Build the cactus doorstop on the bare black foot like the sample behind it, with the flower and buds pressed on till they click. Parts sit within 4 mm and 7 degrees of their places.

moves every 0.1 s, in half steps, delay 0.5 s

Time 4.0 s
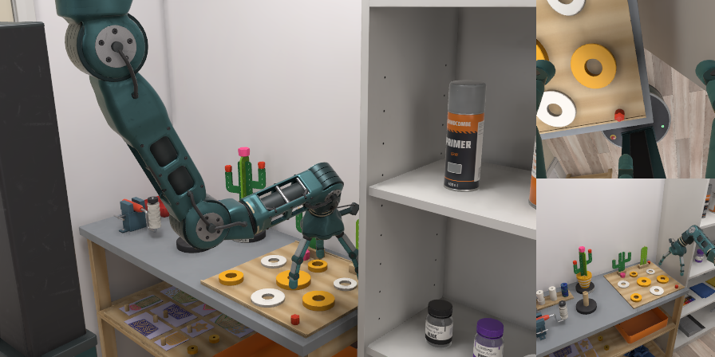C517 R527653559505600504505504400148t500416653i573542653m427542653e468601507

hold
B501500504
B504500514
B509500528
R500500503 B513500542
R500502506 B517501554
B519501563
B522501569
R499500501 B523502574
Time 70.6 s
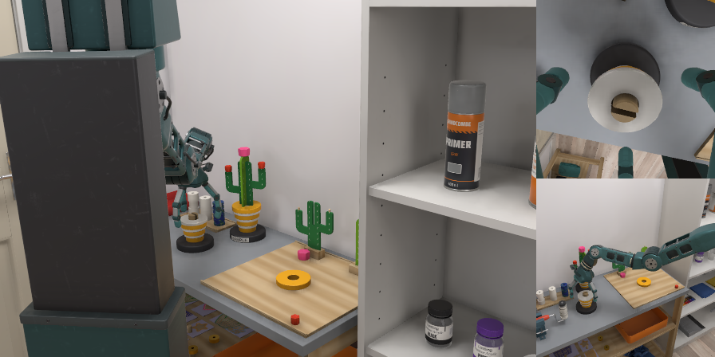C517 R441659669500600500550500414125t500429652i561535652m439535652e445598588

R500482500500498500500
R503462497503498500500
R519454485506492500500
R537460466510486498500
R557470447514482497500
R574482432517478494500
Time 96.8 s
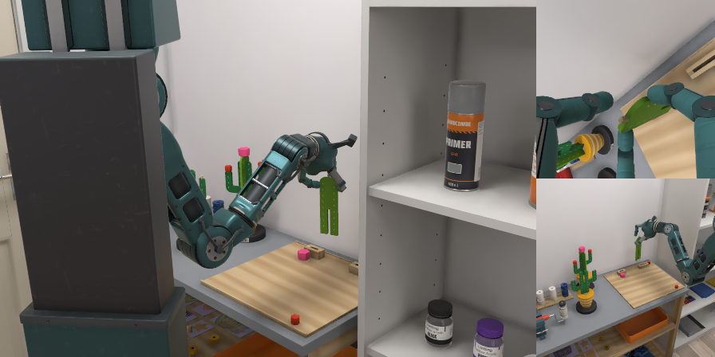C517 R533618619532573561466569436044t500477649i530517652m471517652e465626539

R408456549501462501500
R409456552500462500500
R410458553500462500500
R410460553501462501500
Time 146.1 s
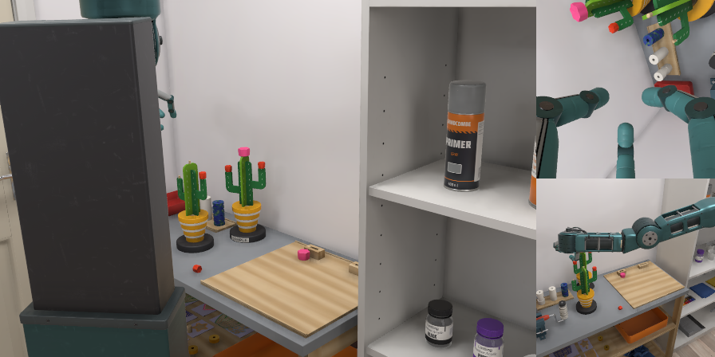C517 R424591677549573548413541527040t500472652i524514652m475515653e407552594

R495554485522524529500
R495554485522524529500
R497556483521524530500
R499554483520524532500
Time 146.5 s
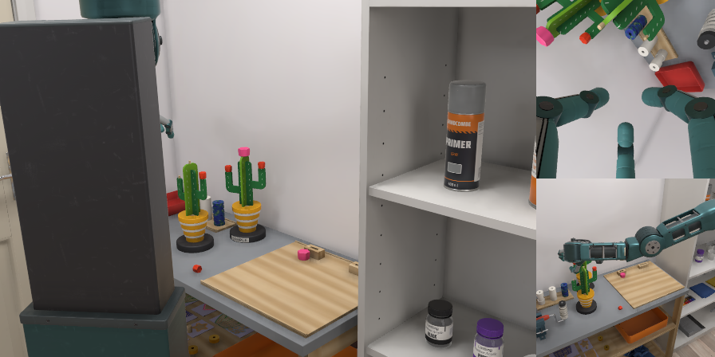C517 R422603675544571556413516547040t500472652i524514652m475514653e408560590

R501554482517524532500
R502556480514524532500
R503554479511526532500
R505552477510526534500
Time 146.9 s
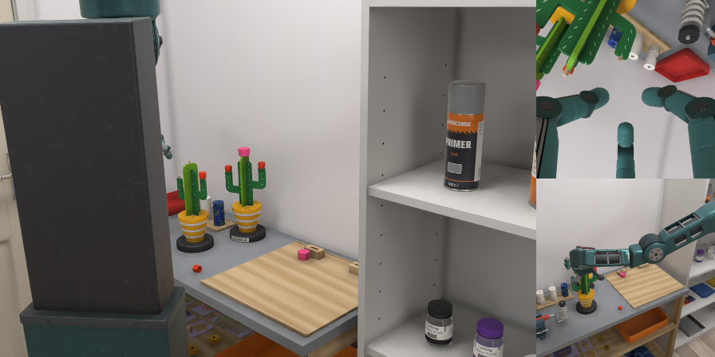C517 R421615672540569561423490562040t500472652i524514652m475514653e410568587

R503552476508528532500
R507552474505528532500
R507550474505528532500
R510550474503530532500
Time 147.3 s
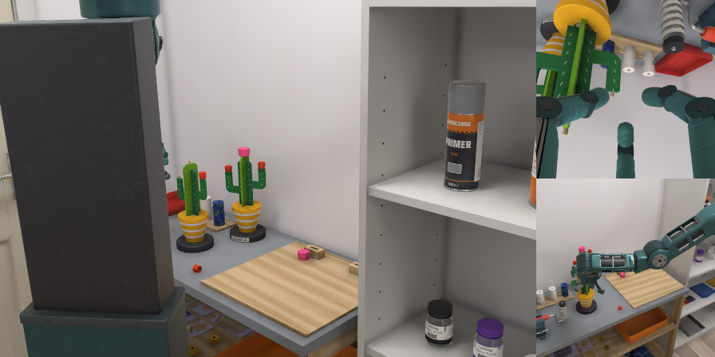C517 R420626668535569563441464572040t500472652i524514653m475514653e414576583

R513548471500530533500
R514546470498530531500
R516544468495530528500
R519540468494532527500
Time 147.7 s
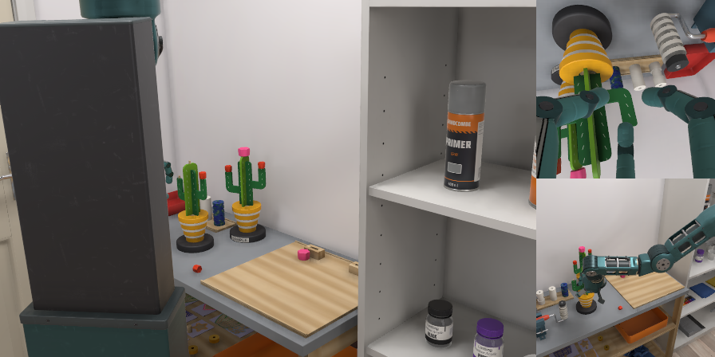C517 R421638663531573561467449579040t500472652i524514653m475514653e419582579

R520540467493534529500
R521538465491534527500
R525534464490534526500
R527530462488534525500
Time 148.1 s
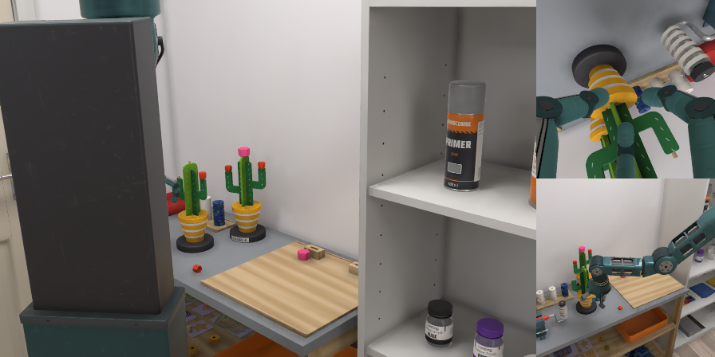C517 R424648656526580555498444583040t500472652i524514653m475514653e425587575

R530528462487534523500
R531526461485534522500
R534522460484534520500
R535520459482536519500
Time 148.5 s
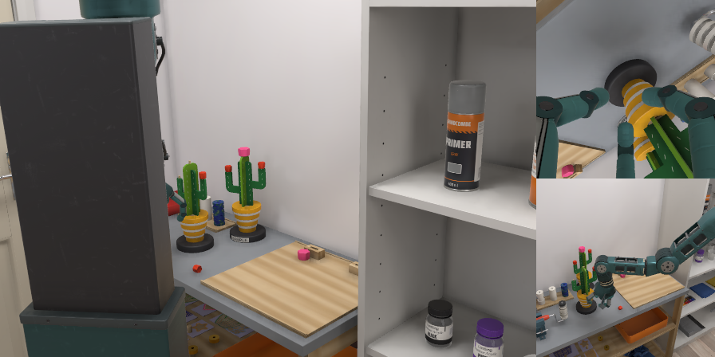C517 R428657649521587544530451582040t500472652i524514653m475514653e431590573

R537518458482536516500
R539516457481536515500
R541514459481536515500
R541514462479536514500
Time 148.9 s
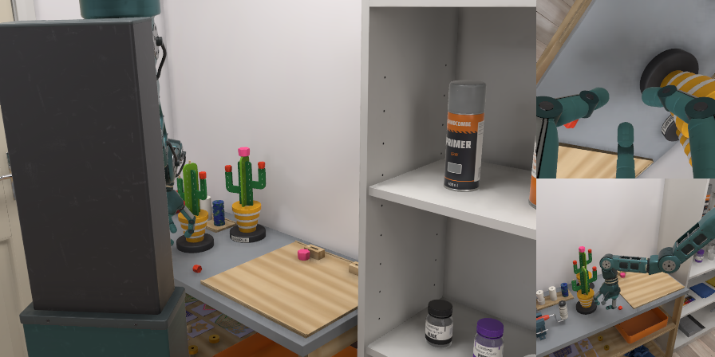C517 R433663640515594531557466575040t500472652i524514653m475514653e437593570

R538518465479534511500
R527520479486526506500
R514522491492516503500
R504516496494508500500
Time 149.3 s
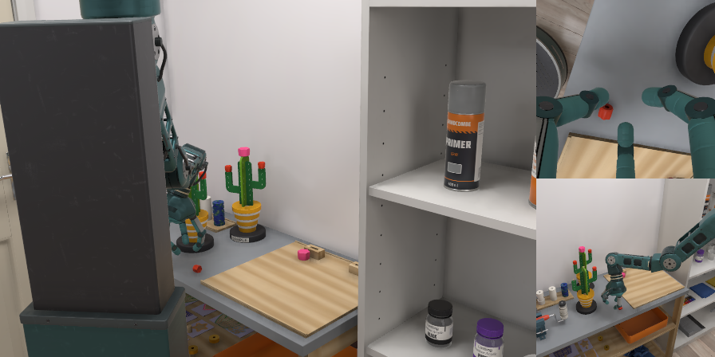C517 R441668631509598515579484560040t500472652i524514653m475514653e444594569

hold
R500500500500500500500
hold
R500502500
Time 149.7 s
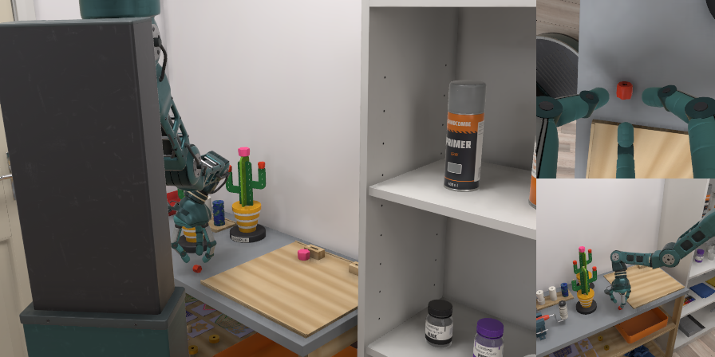C517 R449671624503600500591497540040t500472652i524514653m475514653e450593569

R500512500
R499522501499500499500
R497524500
R499520501500498497500
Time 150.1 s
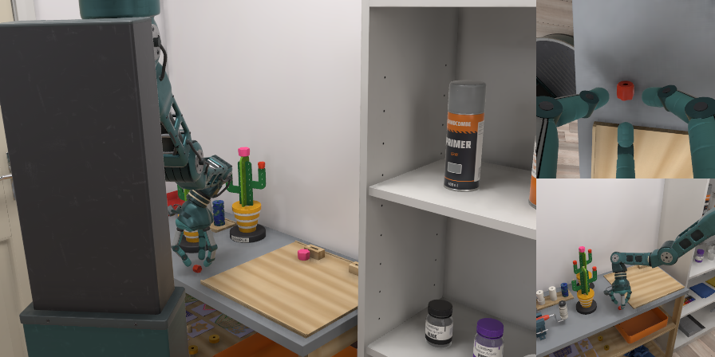C517 R449673623503600498593498537040t500472652i524514653m475514653e451591571

R500512500
R500504500499500499500
hold
R500500500500500500500
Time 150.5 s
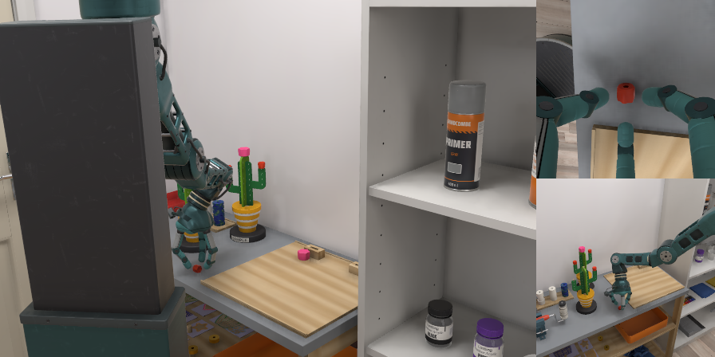C517 R449676623503600497593499537040t500472652i524514653m475514653e451590573

hold
hold
R500502500t500502500i498499500m503498500
R501504499t500508500i493496500m507496500
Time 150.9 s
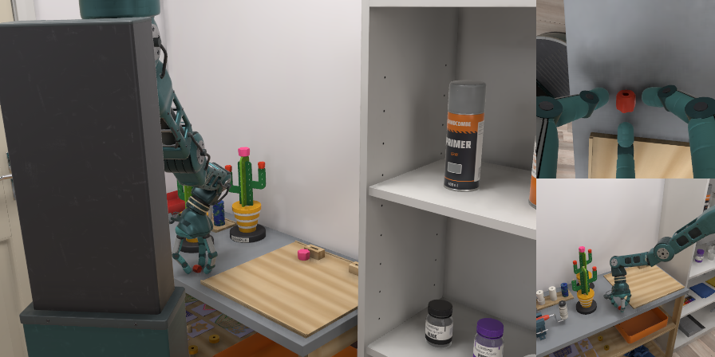C517 R449679623504600497593497538040t500472652i524514653m475514653e451587576

Rt500512500i490494500m511494500
Rt500512500i489494500m511494500
Rt500502499i496498498m504498498
Rt500504498i493496496m506496496
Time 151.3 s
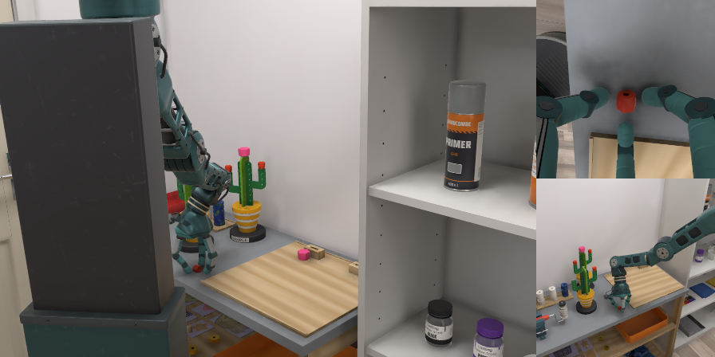C517 R449679623504600497593497538040t500472652i524514653m475514653e451587576

Rt500506496i490494494m507496495
Ri492495496
Rt500507497i492495496
hold
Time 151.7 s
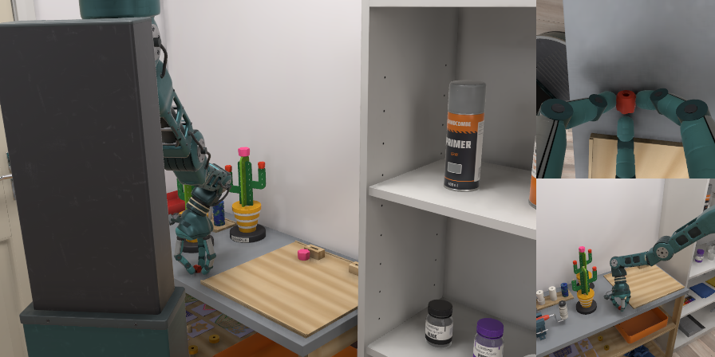C517 R449679623504600497593498538021t500482653i517510653m484509653e451587576

R500498500
R503488503500496500500
R507480504503492497500
R520478508507484490500
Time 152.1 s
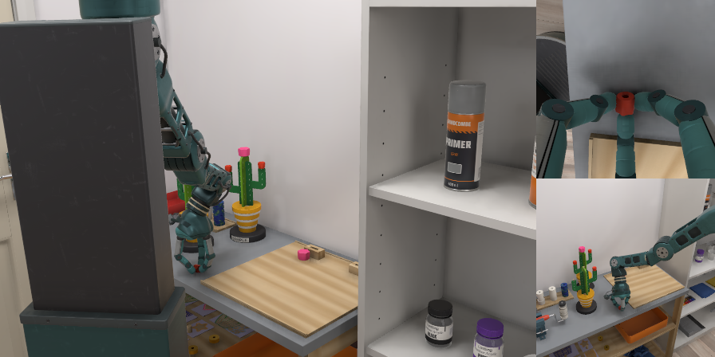C517 R449679623504600497593497538013t500482652i515509652m492505648e451587576

R532482510509480484500
R539484514512476481500
R543488512513474477500
R543490510512472473500
